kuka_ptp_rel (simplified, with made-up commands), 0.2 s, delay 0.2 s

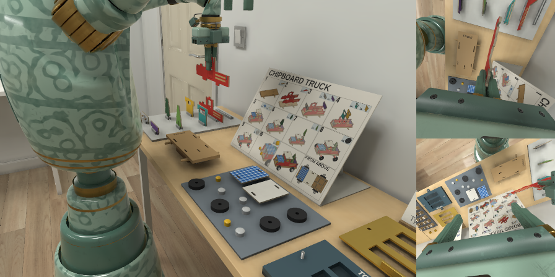R joints 135 38 -94 106 -98 125 -153, 383 -153 461, 0 0 -100, 0 100 0, 110. L joints 112 29 -99 114 133 -101 34, 396 85 279, 1 1 -100, 99 16 1, 3. Torso joints 357. Base. Camera 79 -873 450, 28 88 -39, 95 -31 0

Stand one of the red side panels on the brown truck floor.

L: PTP_REL {A1 -4.59, A2 -3.11, A3 -2.98, A4 1.61, A5 -8.18, A6 3.50, A7 3.74}
L: GRIP(0.0)
